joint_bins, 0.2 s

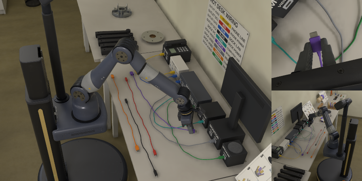R joints 33 43 76 2 43 -5, 550 -308 75, 28 -15 -95, -48 -88 0, 19. Torso joints 383. Base. Camera -38 -1305 1280, 21 73 -65, 96 -26 2

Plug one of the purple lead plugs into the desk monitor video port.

129 146 98 147 143 73 0 128 128 128 128
